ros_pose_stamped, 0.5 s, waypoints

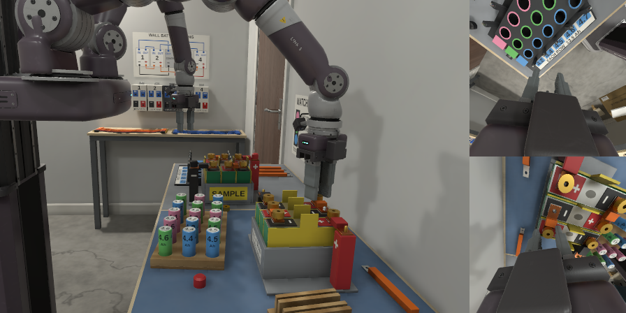R 568 -250 132, 0 0 -100, -91 -41 0, 30. L 302 399 178, 0 0 -100, -85 -52 0, 34. Base. Camera 285 -887 349, 16 96 -21, 99 -15 3
right_pose: {position: {x: 0.5684, y: -0.2499, z: 0.1315}, orientation: {x: 0.840, y: -0.542, z: -0.002, w: 0.002}}
right_gripper: {position: 0.0304}
left_pose: {position: {x: 0.3015, y: 0.3988, z: 0.1780}, orientation: {x: -0.873, y: 0.487, z: -0.001, w: 0.001}}
left_gripper: {position: 0.0339}
base: {forward: 0.0000, left: 0.0000, turn_left: 0.000}

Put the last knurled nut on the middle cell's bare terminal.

right_pose: {position: {x: 0.5580, y: -0.2346, z: 0.1569}, orientation: {x: 0.878, y: -0.479, z: -0.002, w: 0.002}}
left_pose: {position: {x: 0.3016, y: 0.3988, z: 0.1780}, orientation: {x: -0.873, y: 0.487, z: -0.001, w: 0.001}}
base: {forward: 0.0001, left: 0.0002, turn_left: 0.000}
